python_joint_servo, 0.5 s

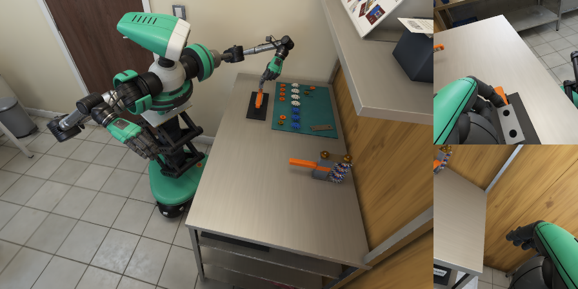R joints 144 111 -92 130 -83 72 -172, 416 -366 252, 30 9 -95, 92 25 31, 96, tips 15 -12 123, 21 106 124, 4 106 125, -13 107 122, -28 104 102. L joints 7 78 31 91 125 -111 -36, 359 428 169, -38 -22 -90, -51 86 1, 32, tips 15 -14 124, 15 -78 125, 6 -45 63, -10 -43 56, -22 -42 51. Torso joints 166. Base. Camera 961 -575 815, -49 50 -71, 73 69 -1
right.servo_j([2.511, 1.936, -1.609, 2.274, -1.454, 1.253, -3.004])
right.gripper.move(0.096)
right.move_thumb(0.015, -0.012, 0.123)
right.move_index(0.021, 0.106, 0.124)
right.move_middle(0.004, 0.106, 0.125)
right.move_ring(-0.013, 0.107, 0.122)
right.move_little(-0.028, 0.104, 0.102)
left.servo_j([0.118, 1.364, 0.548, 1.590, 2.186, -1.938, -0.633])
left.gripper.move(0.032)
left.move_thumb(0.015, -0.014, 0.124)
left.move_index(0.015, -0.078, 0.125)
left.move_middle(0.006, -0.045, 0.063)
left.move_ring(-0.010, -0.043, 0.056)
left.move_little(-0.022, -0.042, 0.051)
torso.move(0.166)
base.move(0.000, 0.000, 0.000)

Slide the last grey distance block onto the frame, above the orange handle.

right.servo_j([2.514, 1.935, -1.604, 2.274, -1.452, 1.257, -3.002])
left.servo_j([0.070, 1.310, 0.569, 1.610, 2.134, -1.926, -0.665])
left.gripper.move(0.017)
left.move_thumb(0.016, -0.032, 0.121)
left.move_index(0.017, -0.060, 0.122)
left.move_ring(-0.011, -0.042, 0.056)
left.move_little(-0.021, -0.041, 0.051)
torso.move(0.165)
